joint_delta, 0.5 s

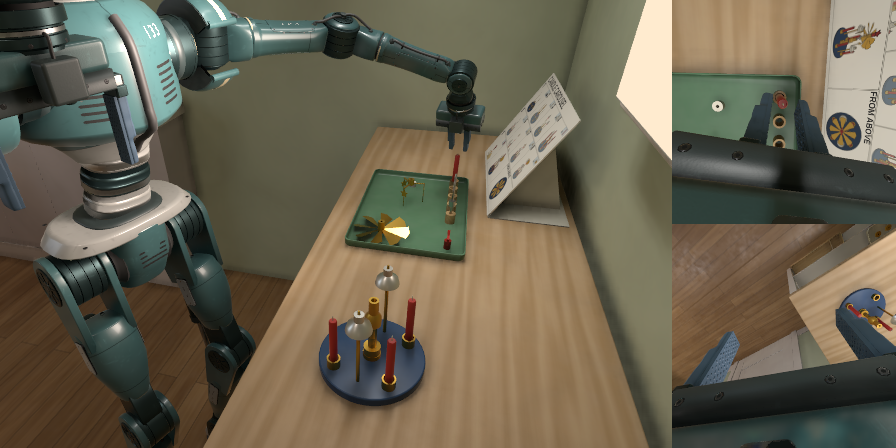R joints 129 56 -100 115 -61 101 -120, 361 -229 404, 0 0 -100, 0 100 0, 110. L joints 84 67 -105 49 80 -70 -94, 440 697 132, -5 36 -93, 99 14 0, 26. Torso joints 494. Base. Camera 815 -423 598, -48 70 -53, 83 56 -1

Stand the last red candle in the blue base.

L444467505449522541498500 B500500500
